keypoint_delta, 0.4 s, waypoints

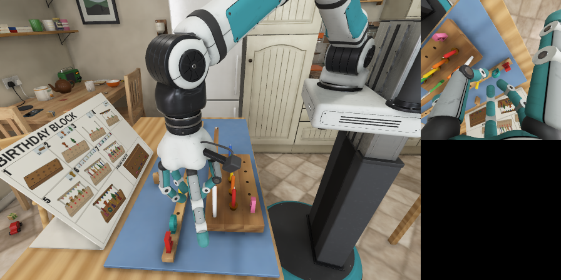R -45 298 296, 1 100 0, -100 1 6, 25, tips 0 -21 147, 113 -36 129, 12 17 147, -12 16 147, -108 -35 134. Base. Camera 473, -1 51 86, 100 2 0

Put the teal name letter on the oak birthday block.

R446571520502501499493501500t500500500i500500500m500500500r500501500l497499497
